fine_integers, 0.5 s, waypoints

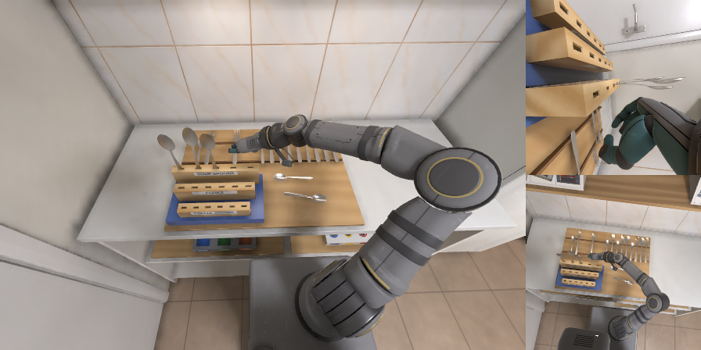R 475 211 113, 55 31 -78, -26 94 20, 7, tips 14 25 91, 15 54 92, 5 37 62. Base. Head -2 53. Camera 14 156 595, 60 -2 -80, -3 -100 0
47536,21076,11328,-2564,24827,3599,703,1445,2546,9084,1457,5368,9199,508,3651,6244,0,0,0,-336,9273

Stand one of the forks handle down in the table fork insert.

58486,23452,5007,-311,29890,126,673,1450,2553,9084,1451,5270,9173,471,3669,6197,-1,-1,0,-343,9270
